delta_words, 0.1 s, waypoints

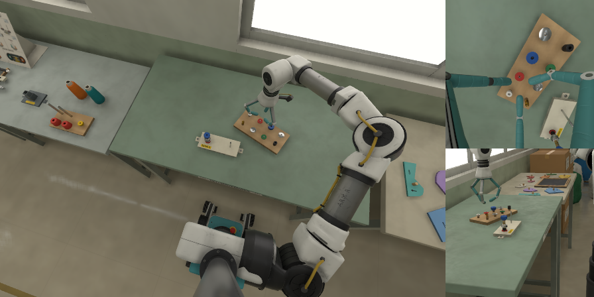R 179 843 479, 0 100 0, -60 0 -80, 38, tips 0 -25 167, 22 13 167, -22 13 167. Camera 1805, 0 93 36, 100 0 0

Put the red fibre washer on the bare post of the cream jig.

R down 3 cw 1 close 1t500500500i500500500m500500500
